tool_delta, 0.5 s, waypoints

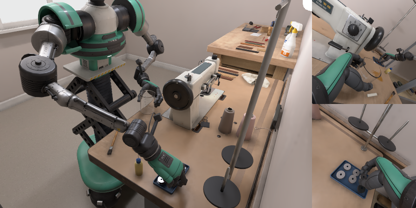R 63 557 423, 8 98 17, 89 1 -46, 16, tips 15 31 125, 23 59 125, 6 65 125, -10 42 57, -22 41 52. L -28 494 799, -23 30 -92, -97 0 24, 64, tips 15 -4 125, 20 -82 125, 4 -84 125, -13 -83 121, -28 -80 109. Camera 585, 1 54 84, 100 -2 0

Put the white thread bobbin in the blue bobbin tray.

R500499498492500549485t499509498i499498499m500496499r500499500l501499501 L500500500500500500485t501482500i500509499m500505499r500504500l500500500
